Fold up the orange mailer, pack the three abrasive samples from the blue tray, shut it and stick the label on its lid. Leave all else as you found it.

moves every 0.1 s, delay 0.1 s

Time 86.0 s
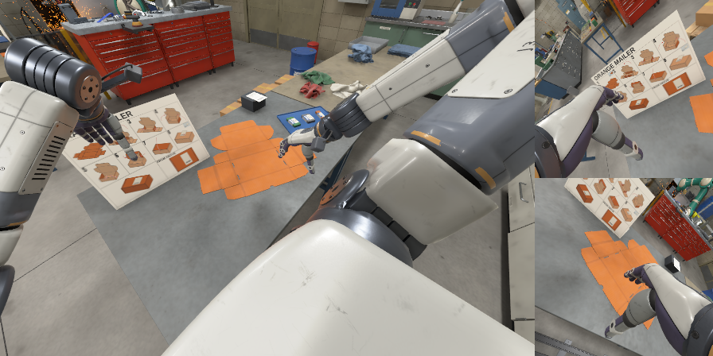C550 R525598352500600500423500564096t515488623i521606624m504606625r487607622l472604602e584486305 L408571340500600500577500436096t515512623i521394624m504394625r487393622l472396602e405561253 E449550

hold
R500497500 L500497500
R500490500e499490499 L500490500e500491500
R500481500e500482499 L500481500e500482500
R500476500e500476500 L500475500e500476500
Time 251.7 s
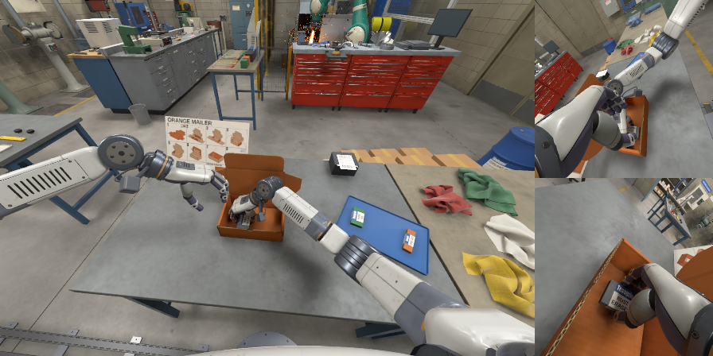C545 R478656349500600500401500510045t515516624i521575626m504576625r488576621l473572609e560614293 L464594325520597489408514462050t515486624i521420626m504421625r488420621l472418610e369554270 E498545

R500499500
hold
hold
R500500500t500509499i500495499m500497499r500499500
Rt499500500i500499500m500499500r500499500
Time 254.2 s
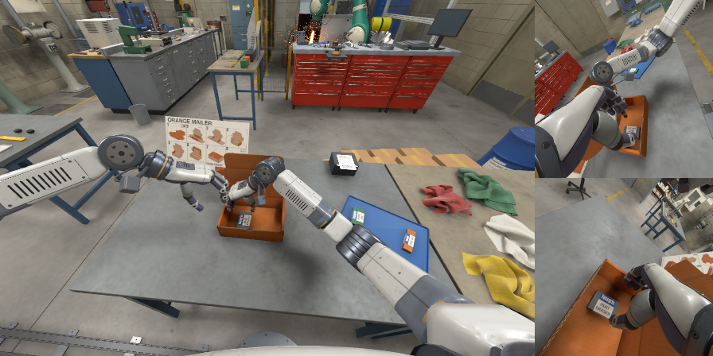C545 R478635349500600501401500510066t515506624i521587626m504588625r488588621l473588609e562609298 L464594325520597489408514462050t515486624i521420626m504421625r488420621l472418610e369554270 E498545

hold
R502498499t500499500
R511489494500501500500
R523479489500503500500
R538477482500504500500
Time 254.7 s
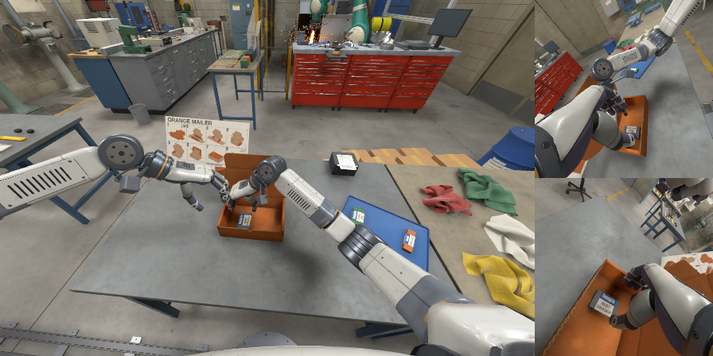C545 R479634348500600500401500510067t515506625i521587626m504588625r488588621l473588609e563609298 L464594325520597489408514462050t515486624i521420626m504421625r488420621l472418610e369554270 E498545

R548482477499505500500
R553487474499505500500
R554489477499506500500
R555492484499506499500
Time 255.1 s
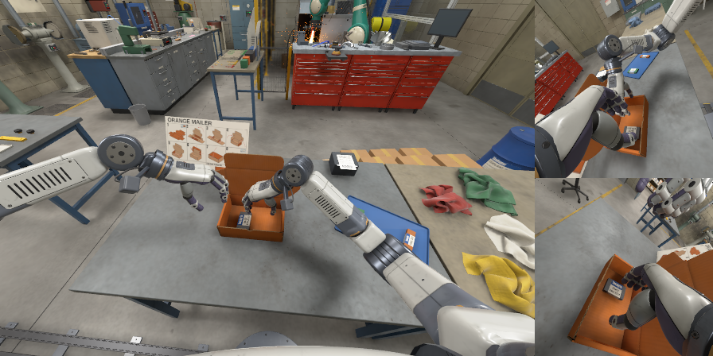C545 R498626339500600501402499518067t515506625i521587626m504588625r488588621l473588609e579611293 L464594325520597489408514462050t515486624i521420626m504421625r488420621l472418610e369554270 E498545

R558497492499506499500e543500474
R559502499499506500500
R560505504500506500500
R560506506500507500500
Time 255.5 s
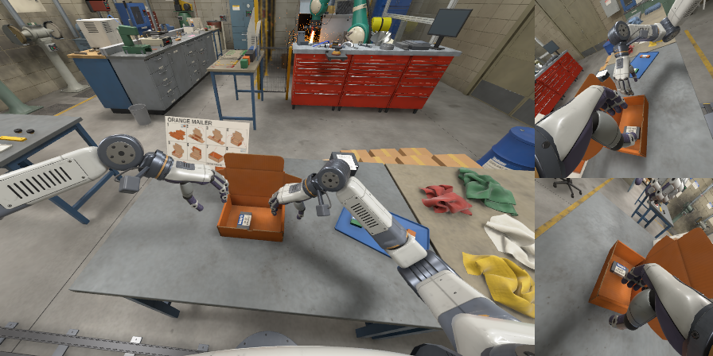C545 R518624336500600500403500525067t515506625i521587626m504588625r488588621l473588609e596611282 L464594325520597489408514462050t515486624i521420626m504421625r488420621l472418610e369554270 E498545

R560506506500507499500
R560506506499506499500
R560507508500506500500
R558510512500505500500
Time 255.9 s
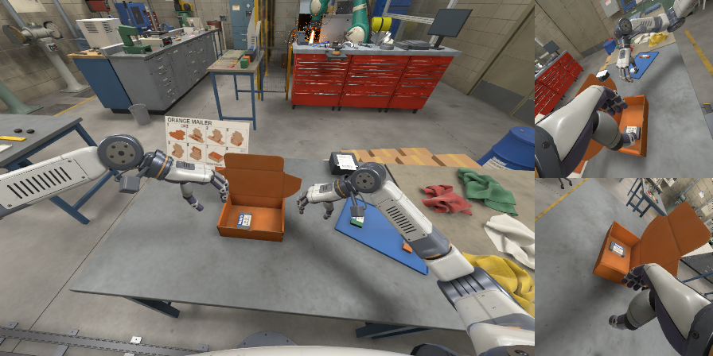C545 R545627338500600500406500534067t515506625i521587626m504588625r488588621l473588609e611606271 L464594325520597489408514462050t515486624i521420626m504421625r488420621l472418610e369554270 E498545

R557513514500505500500
R557515517500504499500
R556516517500504499500e509494491
R555516518500504500500
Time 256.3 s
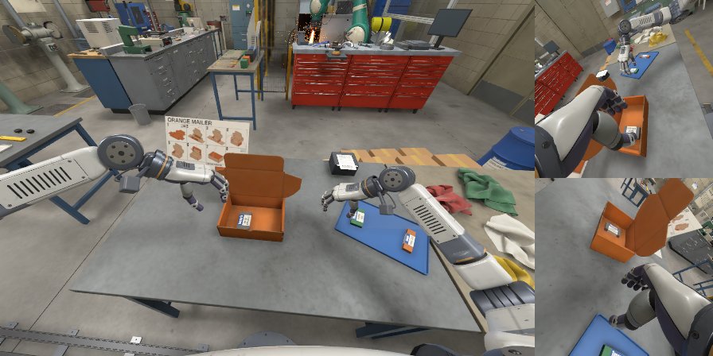C545 R568632344500600500409500540067t515506625i521587626m504588625r488588621l473588609e620601264 L464594325520597489408514462050t515486624i521420626m504421625r488420621l472418610e369554270 E498545

R555516517500504500500
R556516518500504499500
R552514517500504499500
R534509511
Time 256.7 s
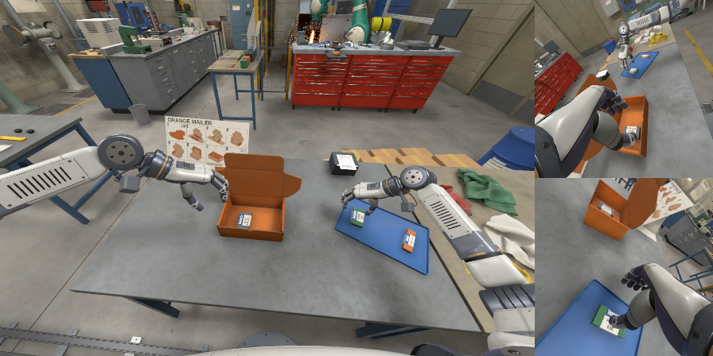C545 R590638351500600500411500545067t515506625i521587626m504588625r488588621l473588609e622599263 L464594325520597489408514462050t515486624i521420626m504421625r488420621l472418610e369554270 E498545

hold
hold
R499500499
hold
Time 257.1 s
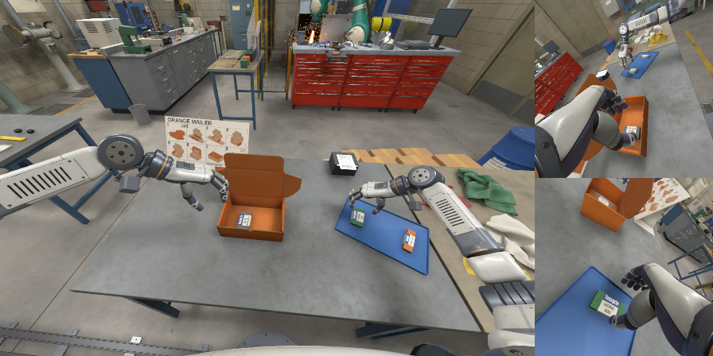C545 R596640353500600500412500547067t515506625i521587626m504588625r488588621l473588609e622598264 L464594325520597489408514462050t515486624i521420626m504421625r488420621l472418610e369554270 E498545

R501507501
R502517503500499500500
R502524503
R502524502
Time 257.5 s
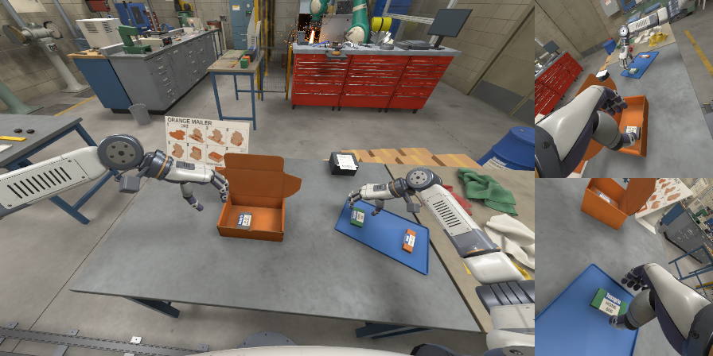C545 R596644353500600500411500546067t515506625i521587626m504588625r488588621l473588609e621599264 L464594325520597489408514462050t515486624i521420626m504421625r488420621l472418610e369554270 E498545

R501522501
R501519500
R500517500
R500515500
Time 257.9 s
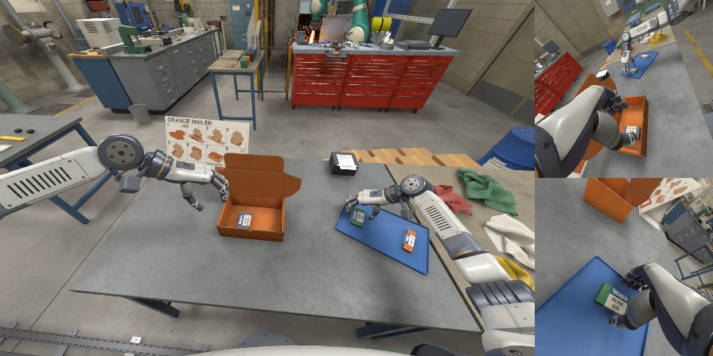C545 R597652353500600500411500546067t515506625i521587626m504588625r488588621l473588609e619602265 L464594325520597489408514462050t515486624i521420626m504421625r488420621l472418610e369554270 E498545

R500512500
hold
R500502500
hold
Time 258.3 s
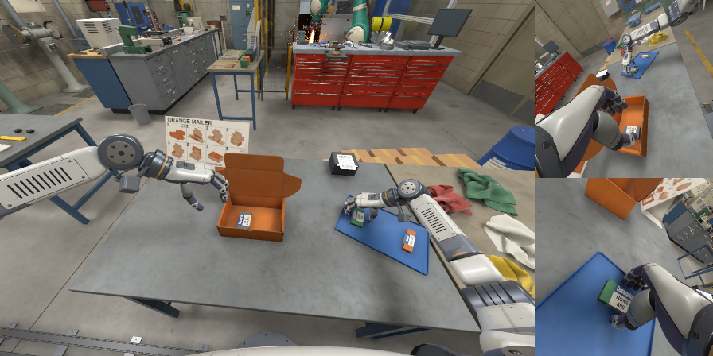C545 R597656353500600500411500546067t515506625i521587626m504588625r488588621l473588609e618603265 L464594325520597489408514462050t515486624i521420626m504421625r488420621l472418610e369554270 E498545

hold
Rt500504500i500496500m500495500r500495500l500498500
hold
Rt500504500m500495500r499495500
Rt500504500i500496500m500495500r499495500l499501499
Rt500504500i500496500m500495500r500495500l499503498
